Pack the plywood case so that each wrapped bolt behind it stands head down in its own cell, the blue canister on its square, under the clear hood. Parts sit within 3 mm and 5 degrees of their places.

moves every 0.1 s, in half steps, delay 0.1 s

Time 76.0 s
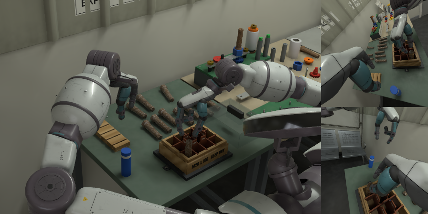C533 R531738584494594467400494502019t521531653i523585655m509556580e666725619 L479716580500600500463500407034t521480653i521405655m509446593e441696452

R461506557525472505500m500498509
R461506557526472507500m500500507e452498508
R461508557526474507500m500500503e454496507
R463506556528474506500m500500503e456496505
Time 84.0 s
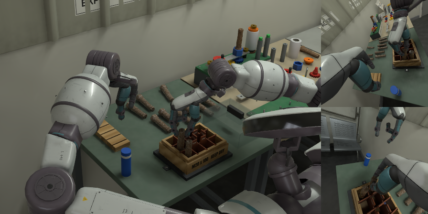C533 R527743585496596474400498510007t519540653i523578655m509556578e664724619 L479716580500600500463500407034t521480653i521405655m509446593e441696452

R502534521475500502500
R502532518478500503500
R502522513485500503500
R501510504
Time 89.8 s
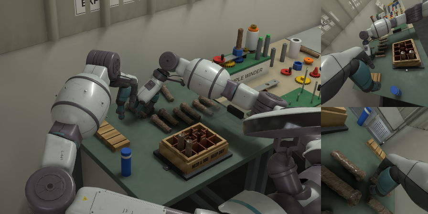C533 R490774659483597516427498431015t521533653i523582655m509554593e610736616 L479715580500600500463500407034t521480653i521405655m509446593e441696452

Rt500504500i500496500
R500506500t501504500i501495500
Rt501504500i501495500
R501506502500500500500t501504500i501494500
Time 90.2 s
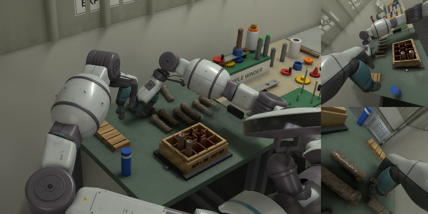C533 R489774659482597516427498431010t521536653i523579655m509554593e610737616 L479716580500600500463500407034t521480653i521405655m509446593e441696452

Rt500499500e504496502
Rt500506498i501491497m500500499
Rt501513496i502485495m500499496
Rt502519494i503481493
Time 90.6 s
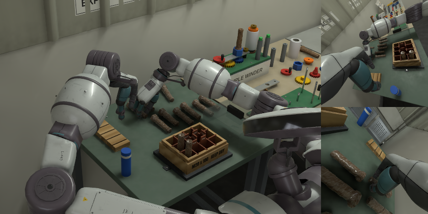C533 R490774659482597516427498431008t521537653i524576655m509554591e610736617 L479716580500600500463500407034t521480653i521405655m509446593e441696452

Rt502518495m500500496
R501502502m500500496
R501478502m500500496
R501450502m500500496
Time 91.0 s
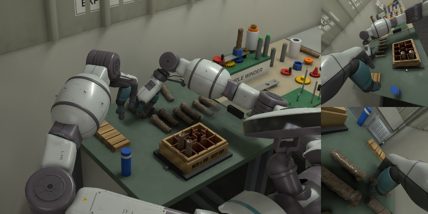C533 R490773659482597516427498431007t522538653i524576655m509554586e610735617 L479716580500600500463500407034t521480653i521405655m509446593e441696452

R500422500
R501414497m500500496e492454503
R501410497e492450503
R501412494500502500500m500500497e497456502
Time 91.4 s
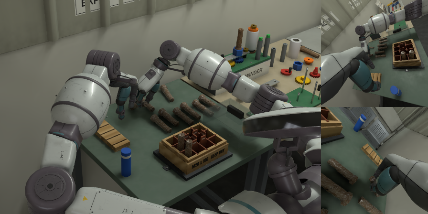C533 R490757659482597516427498431007t522537653i524575655m509554582e609727617 L479715580500600500463500407034t521480653i521405655m509446593e441696452

R511422476496510498500m500501498e519470507
R520428453492518498500e542480513
R529432435489524498500t501518495m500501498e562488514
R534438425486528497500e569486514
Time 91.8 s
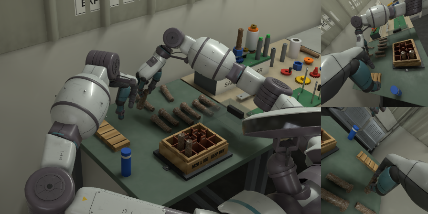C533 R493741651486598513420497440008t522537653i524575655m509555579e616722619 L479716580500600500463500407034t521480653i521405655m509446593e441696452

R536440421485532496500
R536442421485532496500
R535446419485530496500
R537456415483530497500
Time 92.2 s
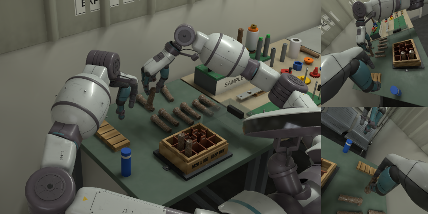C533 R501730634491599506408495461008t521537653i524575655m509555578e629719622 L479716580500600500463500407034t521480653i521405655m509446593e441696452

R540468411483532497500e560486504
R543480409483532497500e562486502
R544490406484532494500e556490501
R542498407484530494500e550494500
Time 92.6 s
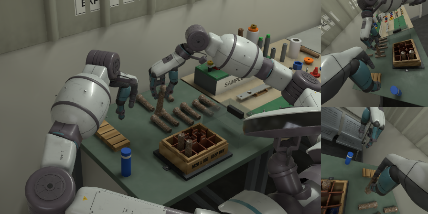C533 R510725615495600497401495484008t521537653i524575655m509555578e642716622 L479716580500600500463500407034t521480653i521405655m509446593e441696452

R540500409485530496500e549492498
R541502413485530496500e544492497
R535500426488524496500e532494498
R526500445489518498500e521496498
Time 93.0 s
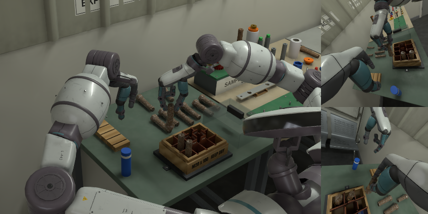C533 R518726596496599489400497505008t521538653i524575655m509555578e651715621 L479716580500600500463500407034t521480653i521405655m509446593e441696452

R513498472
R503498491
hold
hold
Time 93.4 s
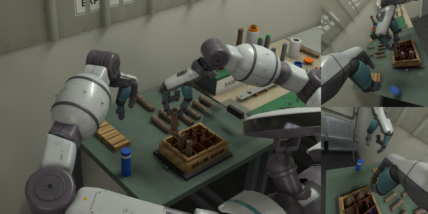C533 R520726592496599486400498509008t521538653i524575655m509555578e652714621 L479716580500600500463500407034t521480653i521405655m509446593e441696452

R501502504
R498508508
R498522508
R499534503
